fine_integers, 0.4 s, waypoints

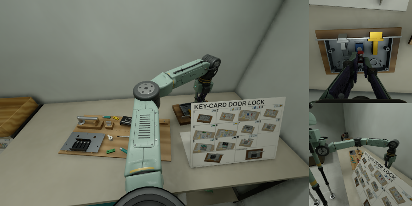R 761 -329 864, -1 0 -100, -5 100 1, 12. Base. Camera 240 -9 1349, 74 -8 -66, -10 -99 0
76089,-32921,86445,824,-31281,-80,1166,0,0,0

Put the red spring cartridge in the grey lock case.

76934,-37712,84534,1384,-31375,59,9,-3,19,0
